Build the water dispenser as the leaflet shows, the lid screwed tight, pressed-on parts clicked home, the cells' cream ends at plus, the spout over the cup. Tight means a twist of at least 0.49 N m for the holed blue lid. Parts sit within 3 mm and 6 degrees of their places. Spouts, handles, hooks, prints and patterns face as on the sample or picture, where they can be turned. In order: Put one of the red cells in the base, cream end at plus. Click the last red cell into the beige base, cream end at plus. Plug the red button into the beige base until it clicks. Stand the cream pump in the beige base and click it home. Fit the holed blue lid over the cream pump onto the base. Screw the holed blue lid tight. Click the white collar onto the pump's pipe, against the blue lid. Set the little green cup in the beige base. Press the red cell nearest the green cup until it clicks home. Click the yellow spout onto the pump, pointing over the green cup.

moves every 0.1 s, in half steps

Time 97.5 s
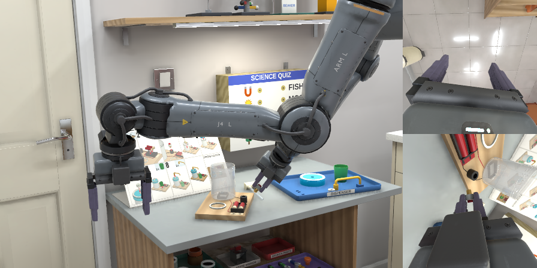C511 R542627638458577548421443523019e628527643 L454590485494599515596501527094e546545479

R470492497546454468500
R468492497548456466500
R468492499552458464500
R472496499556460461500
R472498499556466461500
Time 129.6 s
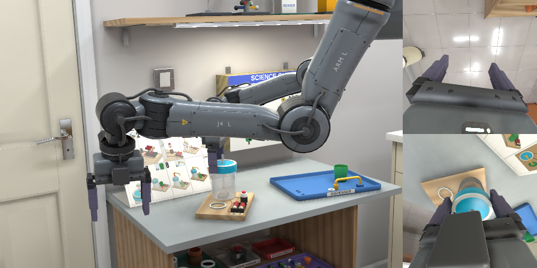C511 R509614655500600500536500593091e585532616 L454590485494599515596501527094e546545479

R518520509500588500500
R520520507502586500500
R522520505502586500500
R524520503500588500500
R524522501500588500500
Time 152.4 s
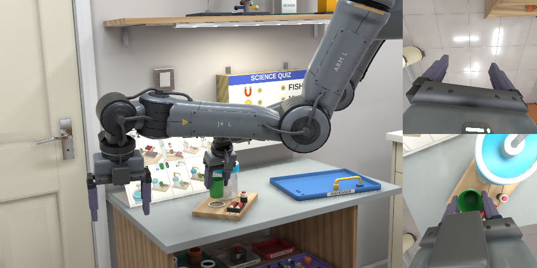C511 R506622633485591538592498539053e590543583 L454590485494599515596501527094e546545479

R498504500
hold
hold
hold
hold
R502506500
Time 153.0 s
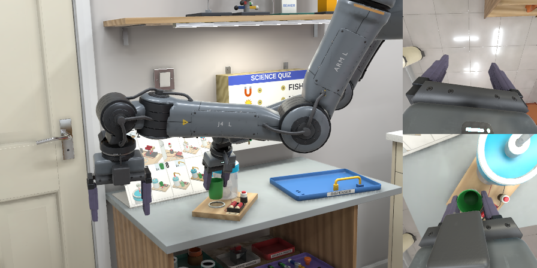C511 R506623633485591538592499540053e590543583 L454590485494599515596501527094e546545479

R502512500498498502500
R502518498
R502522498
R500522498
R500518500498500500516
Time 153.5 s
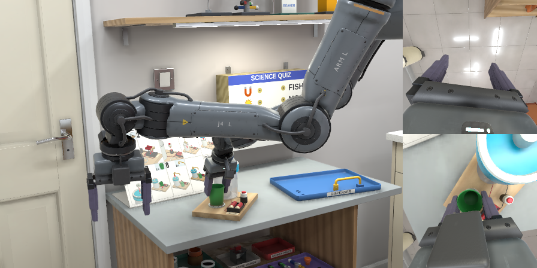C511 R507628633484592537591500541053e590542584 L454590485494599515596501527094e546545479

R500512500
R500506500
R500502500
hold
hold
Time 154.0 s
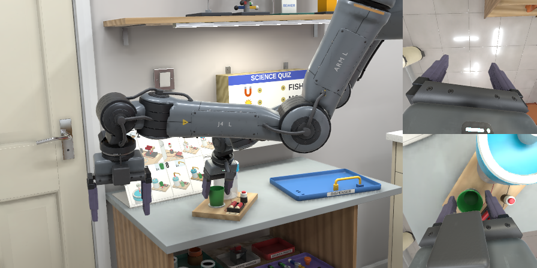C511 R507630633484592536591500541069e589542584 L454590485494599515596501527094e546545479

hold
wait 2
R500492498
R502480496
R504464492498498498500
R511450488494494496500
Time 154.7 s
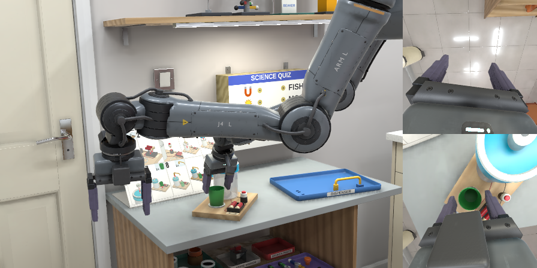C511 R507624631484592535591499542069e591543583 L454590485494599515596501527094e546545479

R521450481486488489500
R533462474481484485460
R539496470475480483460
R543532470471476481460
R535556476471478483500
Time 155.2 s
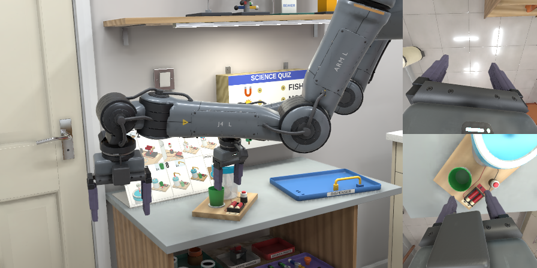C511 R517622624495599512581497558069e597546584 L454590485494599515596501527094e546545480

R521562483475482487500
R510548490482486493500
R504530494490492498500
R502518496496496498500
R500510498498500498460
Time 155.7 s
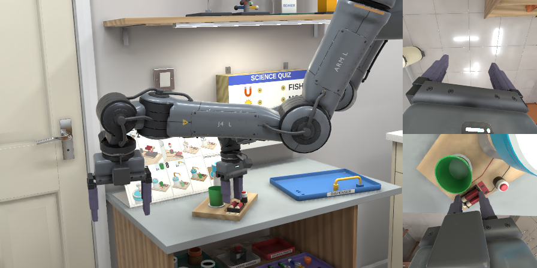C511 R520632622500600500575500566034e592544584 L454590485494599515596501527094e546545479

R500506500500500500460
R500506500
R500506500
R500506500
R504514498
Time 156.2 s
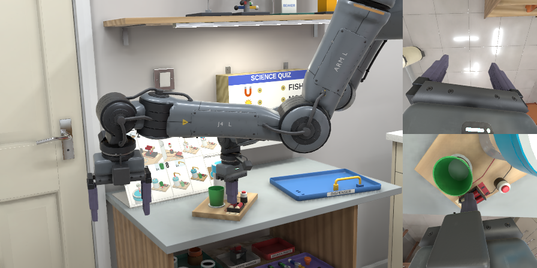C511 R519634622500600500575501566000e592544585 L454590485494599515596501527094e546545479

R508522496
R512532495
R516538493
R516536491
hold
hold
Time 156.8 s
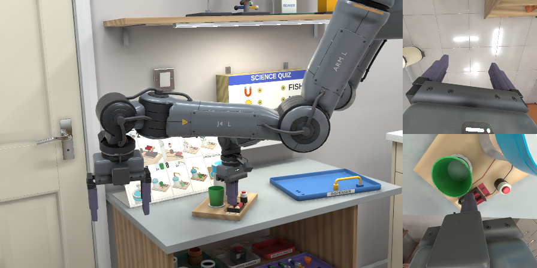C511 R519635622499600500575501566000e592544584 L454590485494599515596501527094e546544480

R518538491
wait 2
R514528493
R510514496
R502492502
R492470510
